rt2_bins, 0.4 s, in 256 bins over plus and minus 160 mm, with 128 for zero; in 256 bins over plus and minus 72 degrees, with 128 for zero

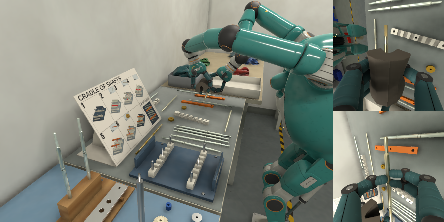R 488 -103 128, 61 7 -79, -79 -1 -61, 3, tips 0 -10 129, 12 9 130, -12 9 130. L 498 11 157, -40 1 -92, 92 0 -40, 26, tips 0 22 146, 12 -20 147, -12 -20 147. Base. Camera 288 1088 554, 33 -84 -43, -93 -37 1

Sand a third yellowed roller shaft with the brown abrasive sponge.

0 128 128 128 126 128 126 254 128 128 128 128 128 128 128 127 127 116 128 105 128 128 128 211 128 128 128 128 128 128 128 128 128 128 128 128
